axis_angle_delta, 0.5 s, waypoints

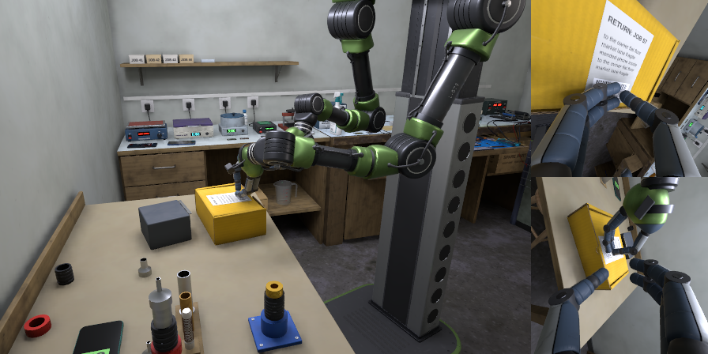R 441 -144 165, 91 16 -37, 40 -20 90, 29, tips 0 -24 146, 12 22 146, -12 22 146. L 559 -119 100, 7 -49 -87, 12 -86 50, 0, tips 0 9 144, 12 -7 146, -12 -6 146. Base. Camera 980 751 485, -47 -81 -34, -86 50 0

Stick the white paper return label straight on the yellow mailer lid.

right position: -0.7 -5.3 1.6; rotation: -0.71 0.27 -0.65 0.1; gripper: 4.0; thumb: 0.0 -0.5 0.0; index: 0.0 0.6 0.0; middle: 0.0 0.6 0.0
left position: 0.8 6.7 7.1; rotation: -0.40 -0.83 0.39 0.1; gripper: 4.2; thumb: 0.0 2.2 0.1; index: 0.0 -2.1 0.1; middle: 0.0 -2.2 0.0
base: 0.0 0.0 0.0
